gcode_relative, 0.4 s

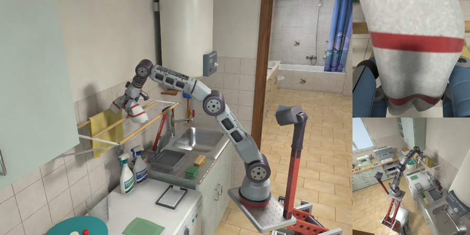R 858 -333 1466, 37 -36 -86, 69 72 -1, 0, tips 20 -3 146, 18 12 147, -18 12 146, -18 -3 147. Base. Camera 1060 1154 1981, -28 -89 -37, -95 32 -3

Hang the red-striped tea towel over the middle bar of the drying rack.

G91 G1 X0.3 Y-1.1 Z-4.2 A0.1 B0.2 C0.0 S0.0
M100 (thumb) -0.1 -6.9 5.7
M100 (index) 0.0 6.3 6.2
M100 (middle) 0.0 5.7 6.5
M100 (ring) 0.0 -6.5 7.9
